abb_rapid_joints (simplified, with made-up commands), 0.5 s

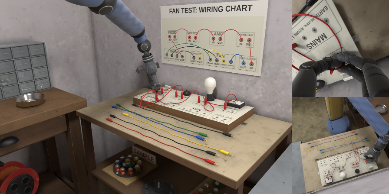R joints 78 -5 -122 23 -62 9 79, 1065 -88 61, 18 -16 -97, 68 73 0, 0, tips 0 -7 157, 15 0 158, -15 2 155. Torso joints 920. Base. Camera -93 -909 496, 75 58 -32, 60 -80 -4
MoveAbsJ [78.5,-4.6,-122.1,22.6,-62.5,9.1,79.2], v10, fine, tool0;
g_MoveTo 0.0;
Set_thumb [0.0,-6.9,156.9];
Set_index [15.2,0.2,158.4];
Set_middle [-15.2,2.1,155.2];
Set_torso [919.9];
Set_base [0.0,0.0,0.0];

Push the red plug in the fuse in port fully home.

MoveAbsJ [78.8,-4.0,-121.6,24.4,-62.4,8.3,79.5], v20, fine, tool0;
Set_thumb [0.0,-0.9,151.1];
Set_index [15.2,-1.8,154.4];
Set_middle [-15.2,4.1,155.2];
Set_base [0.0,0.1,0.0];
